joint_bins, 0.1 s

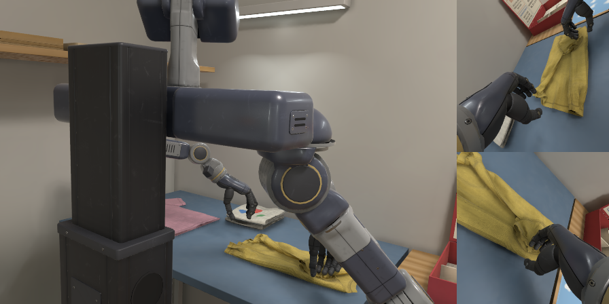R joints 48 43 -82 117 27 -99 50, 408 -129 36, -21 0 -98, 98 0 -21, 30, tips 15 25 124, 21 70 125, 4 69 125, -12 70 121, -28 72 109. L joints 66 87 -100 105 95 -38 -16, 479 170 98, 8 -10 -99, -64 76 -13, 36, tips 15 -21 124, 21 -72 126, 4 -72 125, -12 -73 122, -28 -75 110. Torso joints 507. Base. Camera -490 -506 484, 79 60 -16, 61 -79 4

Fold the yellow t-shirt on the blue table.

131 128 127 132 129 129 126 81 128 128 128 128 128 128 128 128 128 128 128 128 128 128 128 128 127 130 127 134 122 115 95 128 128 128 128 128 128 128 128 128 128 128 128 128 128 128 127 128 128 128
